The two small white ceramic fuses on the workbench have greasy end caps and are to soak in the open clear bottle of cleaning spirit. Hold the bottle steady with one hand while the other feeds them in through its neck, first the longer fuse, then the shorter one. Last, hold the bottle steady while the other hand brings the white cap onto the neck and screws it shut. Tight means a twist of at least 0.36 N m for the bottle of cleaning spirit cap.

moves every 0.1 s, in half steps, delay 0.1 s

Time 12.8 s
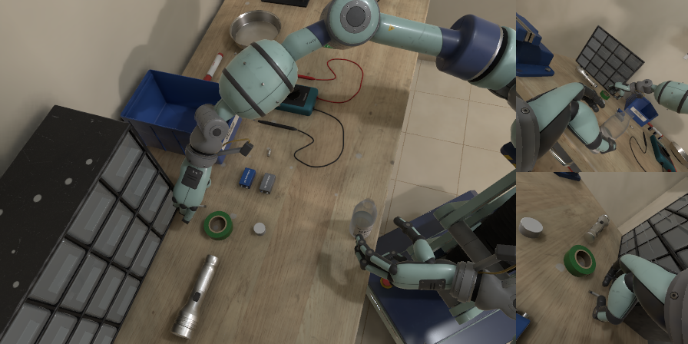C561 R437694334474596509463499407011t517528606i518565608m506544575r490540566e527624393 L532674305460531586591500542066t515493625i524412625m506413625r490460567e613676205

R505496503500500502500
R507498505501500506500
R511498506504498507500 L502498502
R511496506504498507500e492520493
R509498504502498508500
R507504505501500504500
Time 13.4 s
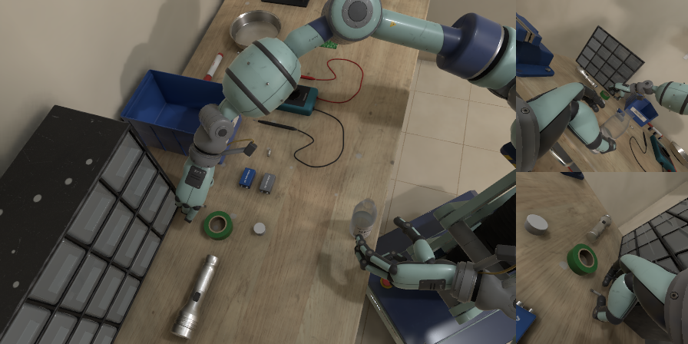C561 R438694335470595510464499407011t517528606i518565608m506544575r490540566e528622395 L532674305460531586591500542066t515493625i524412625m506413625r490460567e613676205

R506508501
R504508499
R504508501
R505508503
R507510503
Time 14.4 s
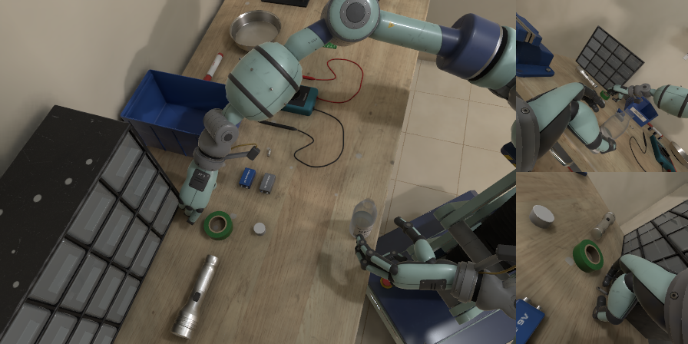C561 R438698335468594510464498407011t517528606i518565607m506544575r490540566e528624396 L532673305460531586591500542066t515493625i524412625m506413625r490460567e613676205

L502498502
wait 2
R504500501
Rt500502500i500498500
Rt500505500i501495500
hold
Ri501495500
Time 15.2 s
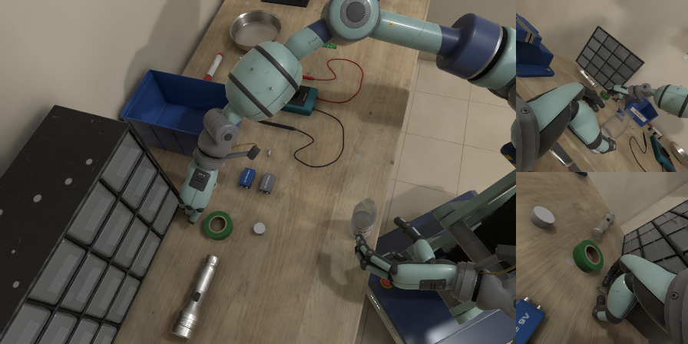C561 R438698335468594510464498407009t518530606i518564608m506544574r490540566e528624396 L532673305460531586591500542066t515493625i524412625m506413625r490460567e613676205

Rt500502500i500495500
hold
Rt500502500i500496501
Rt500502500i500496501
Rt500503500i500496500
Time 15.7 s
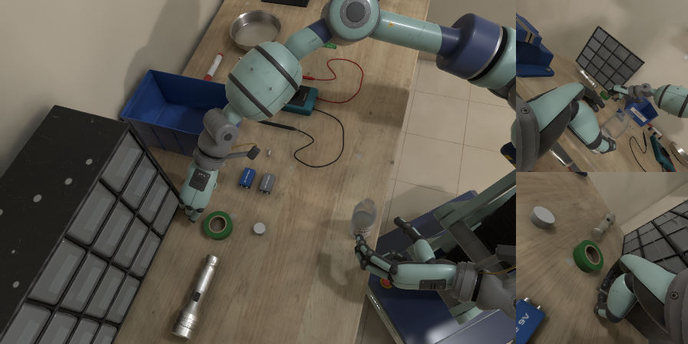C561 R438698335468594510464498407001t517535606i518557607m506544574r490540566e528624396 L532673305460531586591500542066t515493625i524412625m506413625r490460567e613676205

Rt500503500i501495500
Rt500503500
Rt500499500i500499500
Rt500501498i500498498m500500499r500500499
Rt500502497i500497497m500500497r500500497
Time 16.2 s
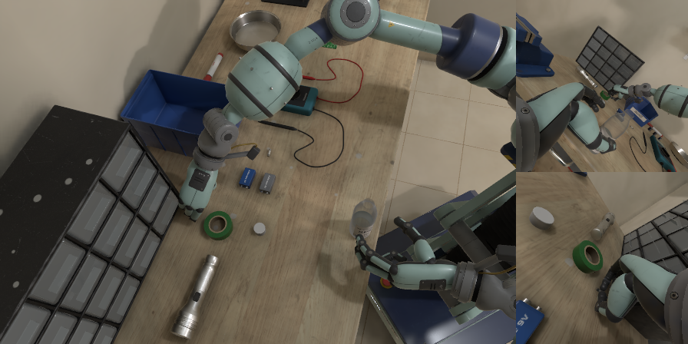C561 R438697335468594510464498407000t518537607i519554608m506544574r490540566e528624396 L532673305460531586591500542066t515493625i524412625m506413625r490460567e613676205

Ri501497498
R505492503t501504498m500500497r500500497
R505484503t501504499m500500497r500500497
R504478501t501503499i500498500m500500497e491522486
R504476499t500502500m500500497r500500497
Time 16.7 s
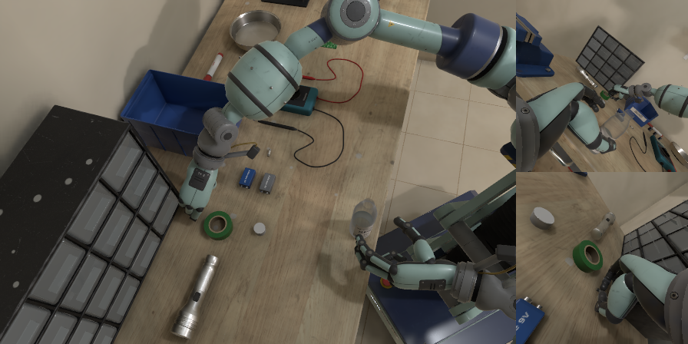C561 R438697335469594511464499407000t518537606i520553607m506544571r490540562e528624396 L532674305460531586591500542066t515493625i524412625m506413625r490460567e613676205

R504476501r500501498
R504474501t500501500i500499500r500501499
R504482501i500498500
Rt500502499i500498499
Rt500503499i500497499
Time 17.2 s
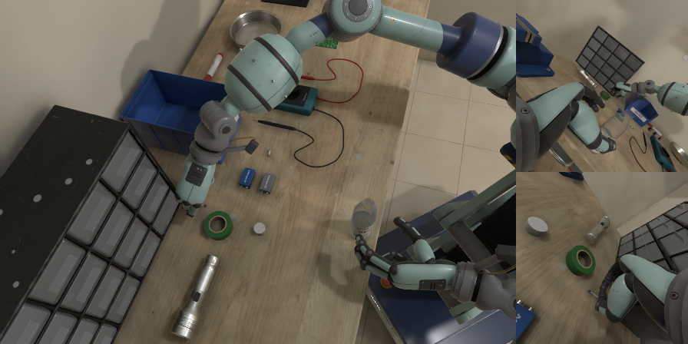C561 R438692335468594511464498407000t518538606i519551607m506544568r490541560e529623397 L532673305460531586591500542066t515493625i524412625m506413625r490460567e613676205

Rm500500499r500501499
R507498503500502500500t500502499i500498499 L502498502
R507498503499506496500t500496501i499506500m500500501r500500502
R505498505496510493500t499487502i498517501m500500505r500499505
R506502511495516489500t499483501i497520500r500499506e485530481
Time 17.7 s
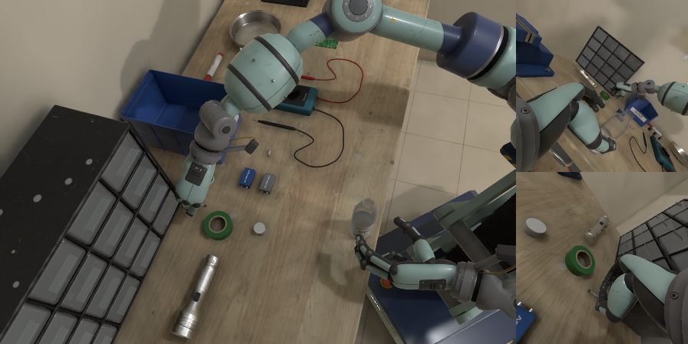C561 R439692335470595511462498408000t518538606i519553607m506544567r490542560e529622397 L532673305460531586591500542066t515493625i524412625m506413625r490460567e613676205

R509504514495520485500t499485501i498518500m500501504r500499505
R509502512492522483500t500491501m500500504
R508498508493520485500t500496499
R505498505496516491500i500501500
R505498505499510494500
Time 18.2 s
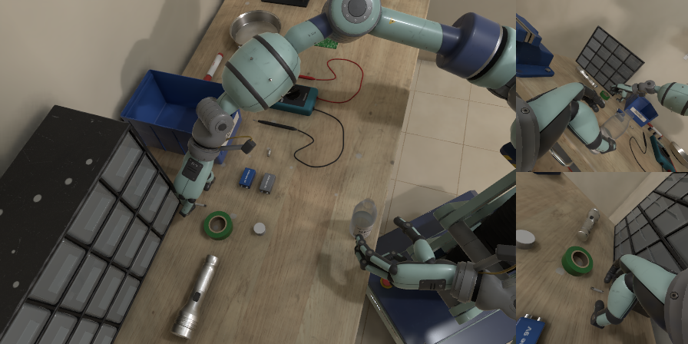C561 R440693338485599509446499416024t517520607i517574607m506544574r490540566e529623397 L532673305460531586591500542066t515493625i524412625m506413625r490460567e613676205

R505498503
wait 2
R506498501
R504504501
R505508503
R505510503
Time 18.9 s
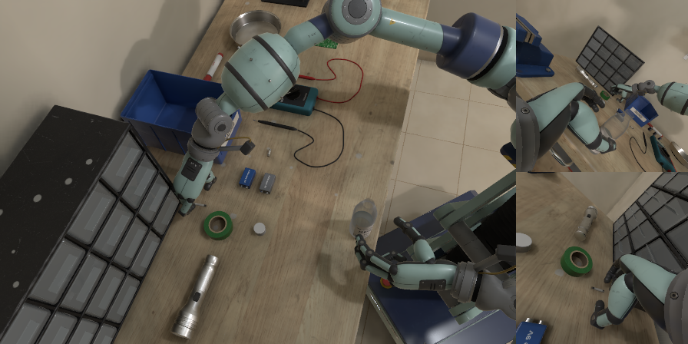C561 R440694338487599509444500417024t517520606i517574607m506544575r490540566e528623396 L532673305460531586591500542066t515493625i524412625m506413625r490460567e613676205

R505508503
R506508501
R506510501
R506510501
R505510503e487522470
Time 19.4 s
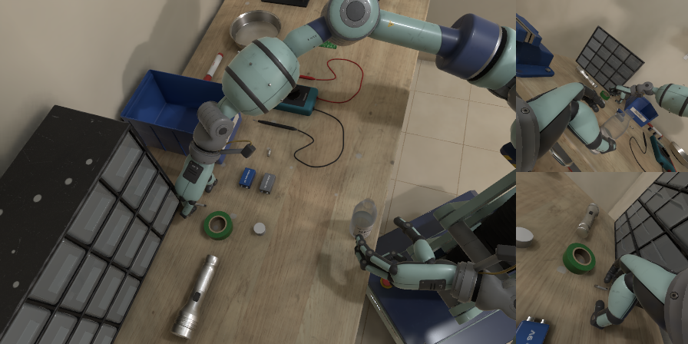C561 R440697338487599509444500417024t517520606i517574607m506544575r490540566e528625396 L532673305460531586591500542066t515493625i524412625m506413625r490460567e613676205

R505508503e490520472
R506498501e489524478
Re487526478
hold
hold
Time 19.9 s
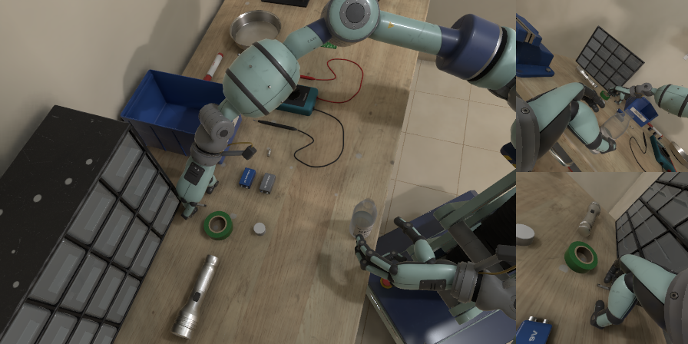C561 R440698338487599509444500417024t517520606i517574607m506544575r490540566e528625396 L532673305460531586591500542066t515493625i524412625m506413625r490460567e613676205

R505498503
hold
L502498502
hold
R504500501i500499501
Rt500503501i500496501
Rt500504500i500495500
hold
Rt500503500i500495500
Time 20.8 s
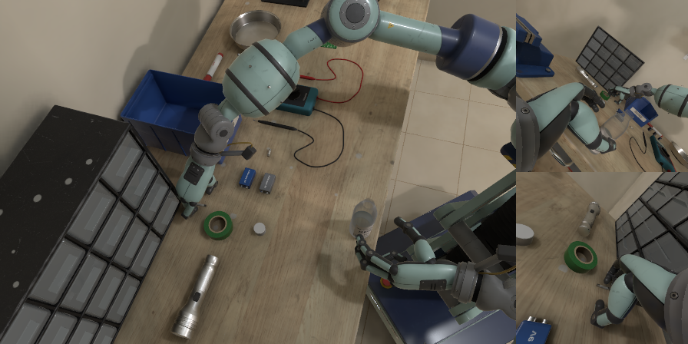C561 R440698338487599509444500417021t517522607i517571608m506544575r490540566e528625396 L532673305460531586591500542066t515493625i524412625m506413625r490460567e613676205

Rt500503500i500496501 L502500502
Ri500496501
Rt501502500i501496501
R505500503t501503500i501495500
Rt501503500i501495500
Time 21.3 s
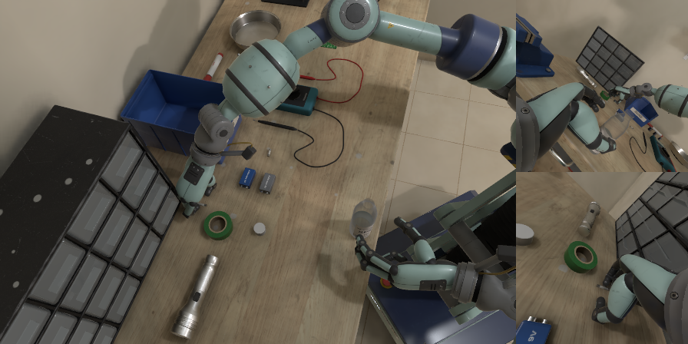C561 R440698338487599509444500417013t517526606i517566608m506544575r490540566e528625396 L532673305460531586591500542066t515493625i524412625m506413625r490460567e613676205

Rt500504500i500495500
Ri500496501
Rt500503500i500496501
Rt500503500i501496501
Rt500504500i501495500
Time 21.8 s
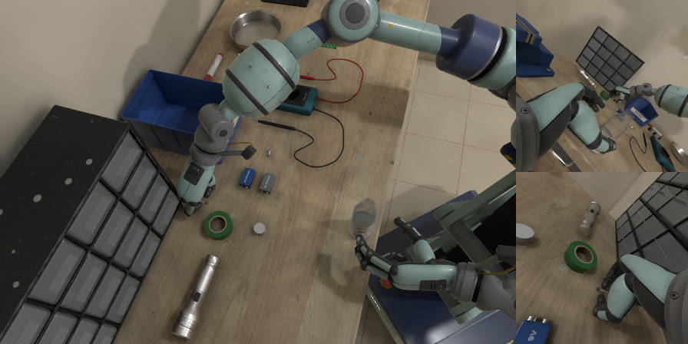C561 R440698338487599509444500417005t518531606i518559608m506544575r490540566e528625396 L532673305460531586591500542066t515493625i524412625m506413625r490460567e613676205

Rt500504500i501495500
Rt500504500i500495500
Rt500503500i500496500
Rt500503500
Rt500499499i500499500
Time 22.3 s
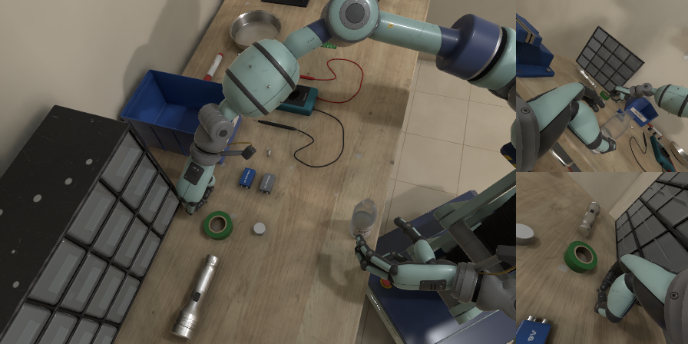C561 R440698338487599509444500417000t518536607i519553608m506544575r490540566e528625396 L532673305460531586591500542066t515493625i524412625m506413625r490460567e613676205

Rt500502498i500497498m500500498r500500498
Ri501497498m500500497r500500497
Rt501504498i501496498m500500497
Rm500500497r500500497
Rt500504498m500500497r500500497
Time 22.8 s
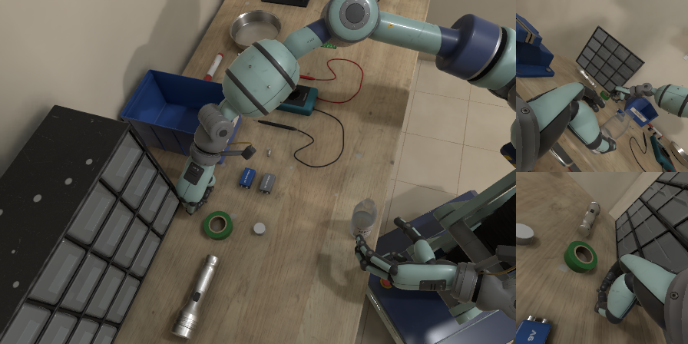C561 R440698338487599509444500417000t518536606i519552607m506544572r490540563e528625396 L532673305460531586591500542066t515493625i524412625m506413625r490460567e613676205

R504494501m500500497
R504488501m500500497r500500497
R504480501
R506474501m500500497r500501498
R506474501e490520484
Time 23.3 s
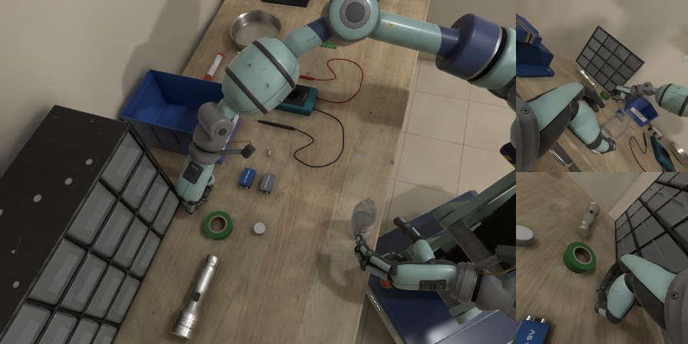C561 R440696338487599509444500417000t518536606i519552608m507544568r490541559e528624396 L532673305460531586591500542066t515493625i524412625m506413625r490460567e613676205

R504476501e492520483
R503484503i500496498m500501498r500501499
R504490501
hold
R506496501
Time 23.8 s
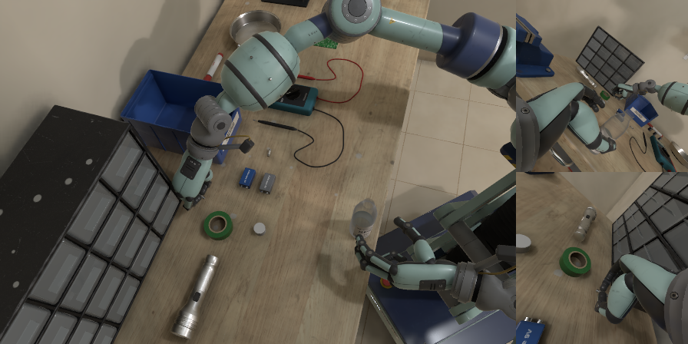C561 R440692338487599509444500417000t517536606i519552608m507545564r490542558e528623397 L532673305460531586591500542066t515493625i524412625m506413625r490460567e613676205

Li500501500m500501500
R507486505 L499500506i500499500m501500500
R511470506 L497500513t500494500i500503500m500503500r500500499
R535450502 L493504524t500501500i500501500m500501500
R565438496e520464516 L487508536t500498500i500503500m500502500
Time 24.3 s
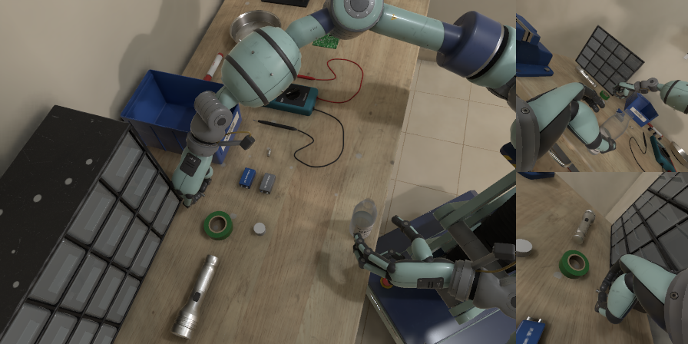C561 R441688338487599509444500417000t517536606i519552608m507545564r490542558e529622398 L531674306460531586591500542062t515491625i524414625m506414625r490460566e612677205

R589440486e528456523 L485510542t500493500i500504500m500505500
R602456480e529456518 L485512542t500501500i500501500m500501500
R605466473e524466515 L487510536t500499500i500501500m500501500
R604472471500500498500e516484519 L490508529t500501500i500501500m500501500
R579470478e508494510 L494506520t500497500i500505500m500505500
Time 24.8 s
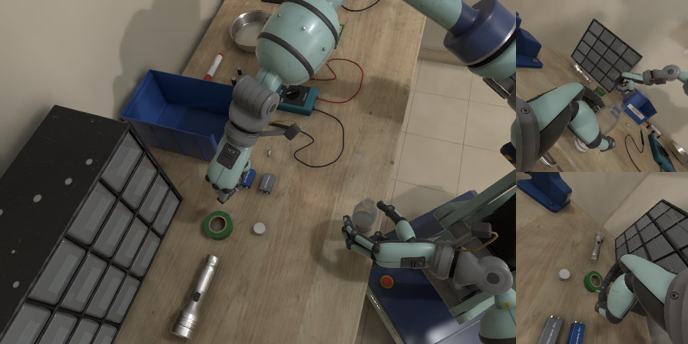C561 R464676333486599509444500417000t517536606i519552608m507545564r490542558e540607408 L527677316460531586591500542059t515490625i524416625m506417625r490460566e603681213

R546464488 L497504515t500497500
R527462492 Lt500496500i500505500m500505500
R523464493500498500500e494504489 L500500502t500496500i500505500m500505500
R523464495498492509500e493514506 Lt500496500i500505500m500505500
R526462496496482519500e498516517 Lt500496500i500505500m500505500
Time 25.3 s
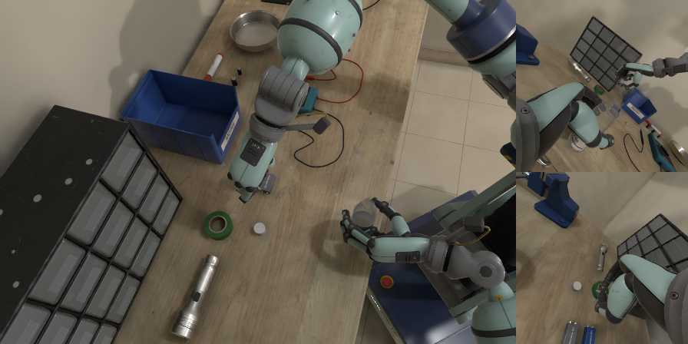C561 R475668330486599509444499417000t517536606i519552608m507545564r490542558e545603412 L526678318460531586591500542046t515485625i524423626m506424625r490460566e601682216

R528462498495476526500e502512520 Lt500496500i500505500m500505500
R530464497496476528500t501503500i501495497e504510520 Lt500495500i500505500m500505500
R532466495494476528500 Lt500495500i500505500m500505500
R532468495494476528500 Lt500494500i500506500m500505500
R534472497494476528500 L503500503t500494500i500506500m500505500
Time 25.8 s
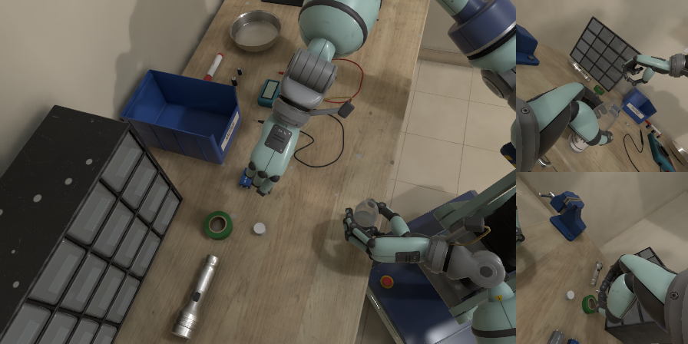C561 R481658328462593499465484408000t518536607i519552608m507545564r490542558e550605422 L526677318460531586591500542033t515479625i524431626m506431626r490460566e601682216

R536474496496476528500 Lt500499500i500506500m500500499
R540478495496476528500 Li500506499m500500499
R542480495494476528500 Lt500489498i499504499m500505498
R544486494493474526500 Lt501478494i499507497m500510497r500500497
R544490496495476526500 Lt502470490i498510496m499514495
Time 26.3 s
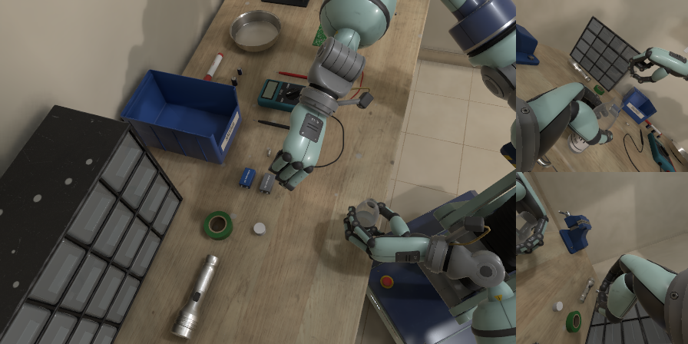C561 R489651326442580484491474404000t518536607i519552608m507545564r490542558e554609432 L526678318460531586591500542028t515477625i524436626m506432625r490460566e601682216

R546494496496476528500 Lt502473491i498512496r500500497
R546496494494476528500 L502500502t502477493r500500497
R546500496494474528500 L501502504m500513495
R546504496496476528500 L501504504r500500497
R546504496496476528500 L501506504r500499497
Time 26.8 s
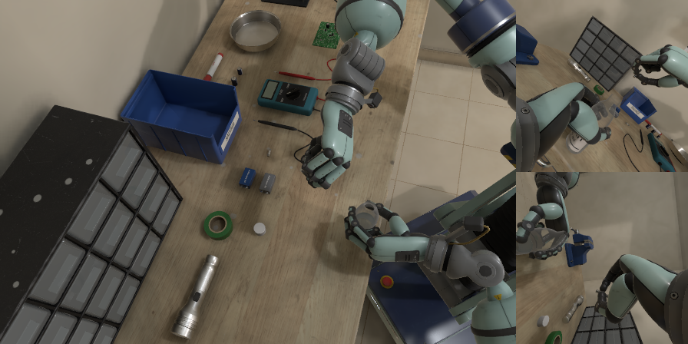C561 R500650324429562466520472406000t518536607i519552608m507545564r490542558e557619441 L526678319460531586591500542020t516472623i523437624m506435625r490460560e601682216

R544504496493476526500 L501506504
R543506499493476526500 L501506504
R543506499494476528500 Lt500479493m499511496r500499498
R543504499494474528500
R541502501496476528500
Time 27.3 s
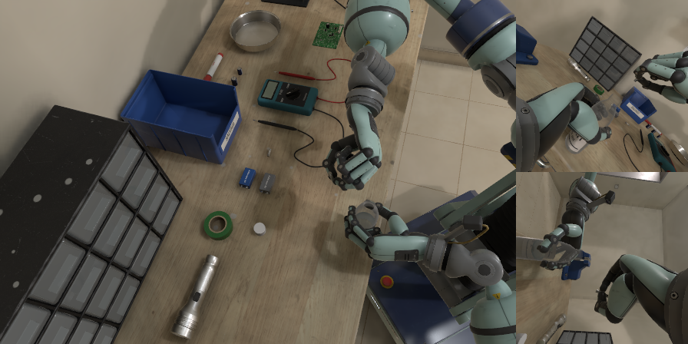C561 R511651321426541447547476415000t518536607i519552608m507545564r490542558e559630447 L525678319460531586591501542019t517471623i523438624m507436624r490458557e601683217

R541502501496476528500
R541504501494476528500
R539506500494476528500
R536508498495476526500
R535510492496476528500
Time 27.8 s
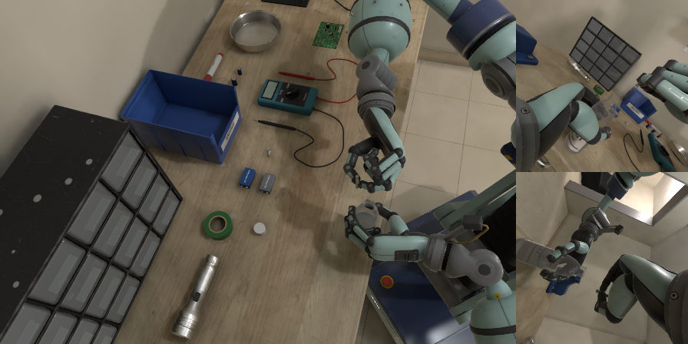C561 R521652319431519430569487429000t518536607i519551608m507545564r490542558e561635449 L526678319460531586591501542019t517471623i523438624m507436625r490457557e601683217

R532512487496476528500
R521516485496480521500
R507514486497486513500
R500510490499494506500
R499506494500498502500 Lt499480494m499511495r500500499
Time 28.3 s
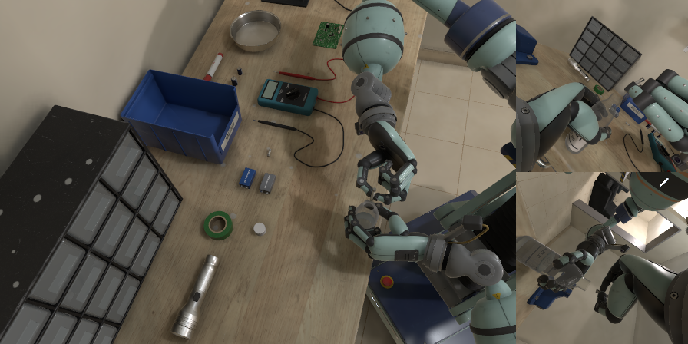C561 R527655314442505418582499442000t518536607i519551608m507545564r490542558e557636447 L525678319460531586591501542019t517471623i523438624m507436625r490457557e601683217

R500502500
hold
hold
hold
hold
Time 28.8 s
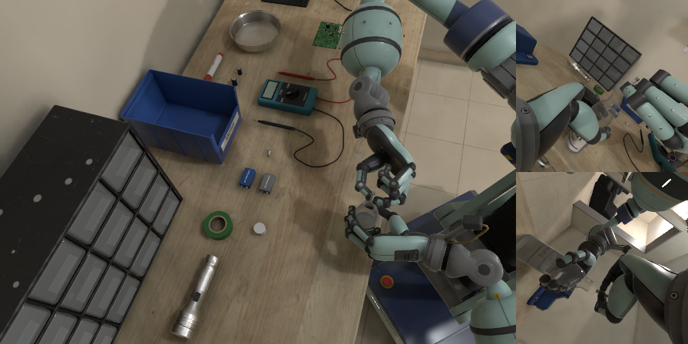C561 R527656313443505418582499443000t518536607i519551608m507545564r490542558e555635445 L526678319460531586591501542019t516471623i523438624m507436624r490457557e601683217

hold
R499498506
hold
Lt498479494
hold
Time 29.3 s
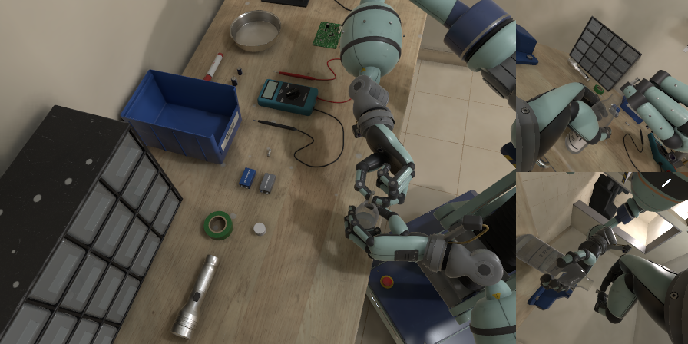C561 R527656313443505418582499443000t518536607i519551608m507545564r490542558e555635446 L526678319460531586591501542019t516471623i523438624m507436624r490457557e601683217

hold
R503500503503500497500 Li499508498
R503504505509500494500
R503508505516500490500
R503510505520500487500
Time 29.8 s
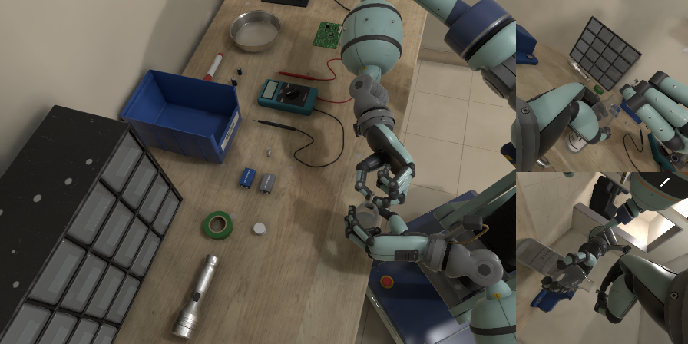C561 R527657314443510419582499443000t518536607i519551608m507545564r490542558e555633445 L526678319460531586591501542019t516472623i523438624m507436624r490457556e601683217

R503510505516500490500
R501508504509500494500
R501506504505500497500
R501504504
hold
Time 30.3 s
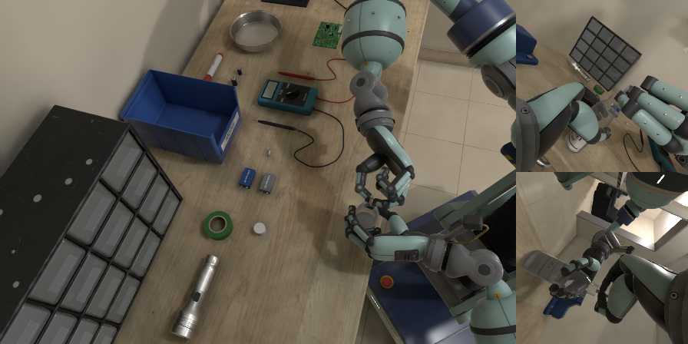C561 R527660314444522420582500443000t518536607i519551608m507545564r490542558e556623442 L526678319460531586591501542019t516472623i523438624m507436624r490457556e601683217

R501500504
hold
hold
Rt500502499i501496497
Rt500501500i500499499
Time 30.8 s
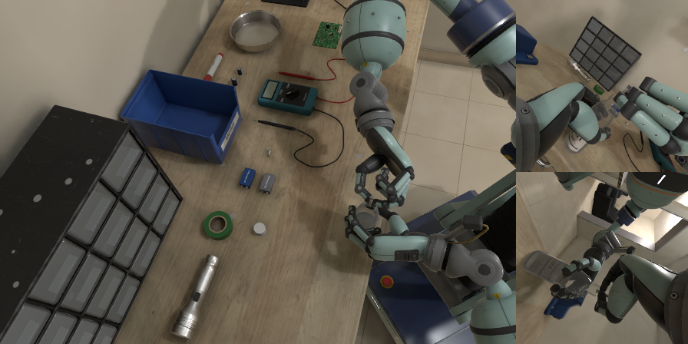C561 R527660314444522420582500443000t518536607i519551608m507545564r490542558e556623442 L526678319460531586591501542019t516472623i523438624m507436624r490457556e601683217

Rt500499500i500501500
hold
Rt500498500i500501500
Ri500501500 Lt498479493m499512494
Rt500497500i499505500m500500502r500499502
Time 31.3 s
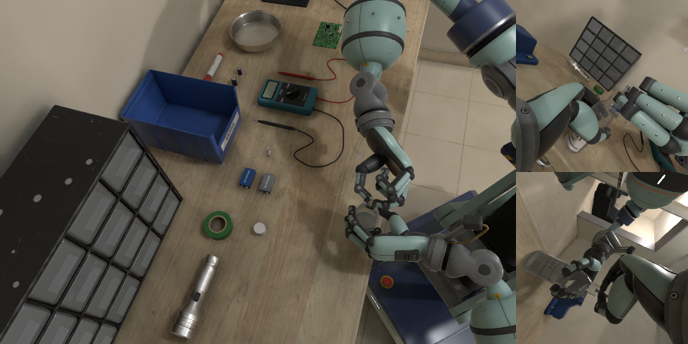C561 R527660314444522420582500443000t518535607i519553608m507545564r490542558e556623442 L526678319460531586591501542019t516472623i523438624m507436624r490457556e601683217

Rt500494500i499509500m500501504r500499505
Rt500496500m500501505r500499505
Rt500499500m500499506r500499505
Rt500501500i500502500m500499505r500499504
R502492508t500498500i500504500m500499504
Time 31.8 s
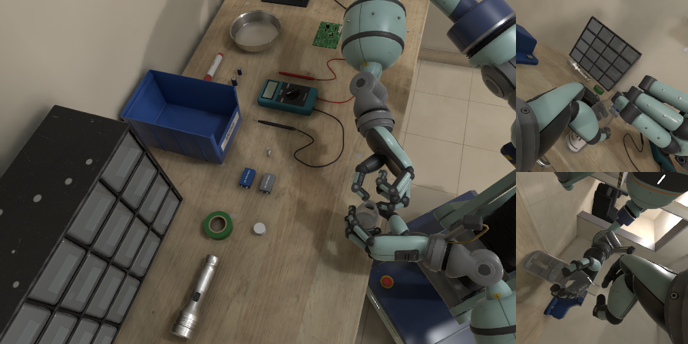C561 R527660314444522420582500443007t518531607i518562608m507544570r490541563e556623442 L526678319460531586591501542019t515472623i523439624m507436624r490457556e601683217

R503484512500502498500m500499503
R499472523499506494500i499502500r500500501
R493466532497512488500
R484468540497520484500
R479476544495526479500
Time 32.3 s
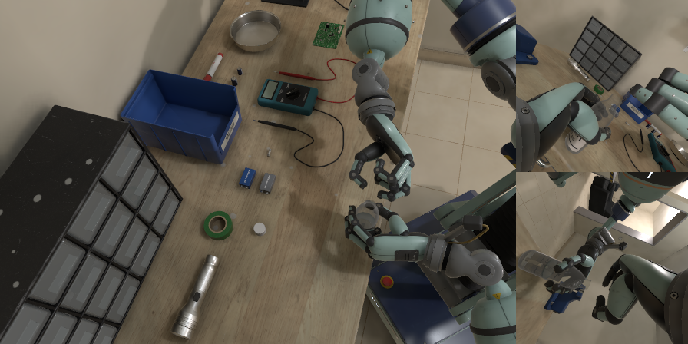C561 R526655318441525423578495438010t518529607i517565608m507543574r490540566e561621445 L526678319460531586591501542019t515472623i523439624m507436624r490457556e601683217

R475484544494530475500
R473488545494530475500
R471492543495530477500
R469494544495530477500
R469496544497530476500 Lt498480494
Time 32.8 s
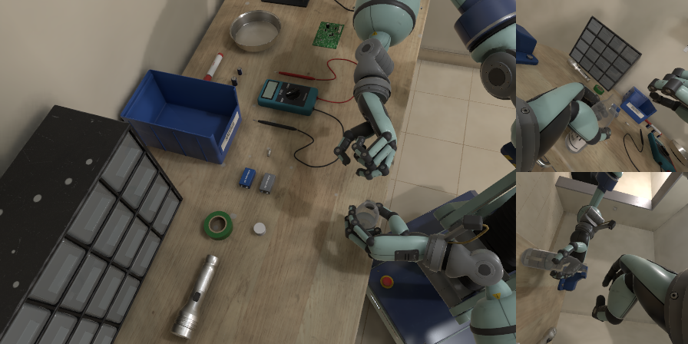C561 R517652329429535439556476421010t518529607i517565608m507543574r490540566e570625452 L526678319460531586591501542019t515472623i523439624m507436624r490457556e601683217

R471494543497530476500
R472496541494530475500
R470496541494530475500
R468498542495528477500
R470496541497528476500
